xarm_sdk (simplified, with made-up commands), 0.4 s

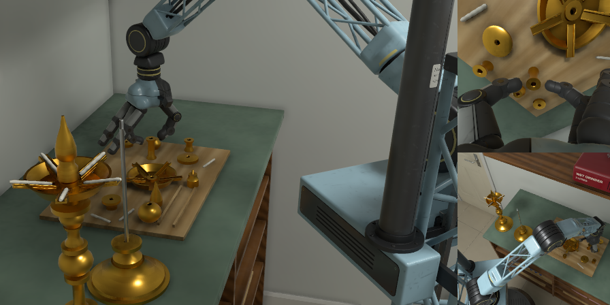R 777 319 66, 0 0 -100, -16 99 0, 41, tips 0 -34 160, 30 123 158, 0 31 162, -30 123 158. Base. Camera -689 796 756, 81 -39 -43, -42 -91 3
arm.set_servo_cartesian([777.4, 319.3, 65.7, 179.9, 0.0, -171.0])
arm.set_gripper_position(230)
arm.move_thumb(0.0, -33.5, 160.0)
arm.move_index(30.3, 123.5, 158.0)
arm.move_middle(0.0, 31.0, 161.9)
arm.move_ring(-30.3, 123.2, 158.4)
base.move(0.0, 0.0, 0.0)

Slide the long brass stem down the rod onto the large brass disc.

arm.set_servo_cartesian([776.9, 319.2, 50.2, 179.9, 0.1, -171.0])
arm.set_gripper_position(211)
arm.move_thumb(0.0, -32.3, 157.9)
arm.move_index(30.3, 125.4, 156.9)
arm.move_middle(0.0, 28.5, 160.2)
arm.move_ring(-30.3, 124.5, 156.6)
base.move(-0.1, 0.0, 0.0)
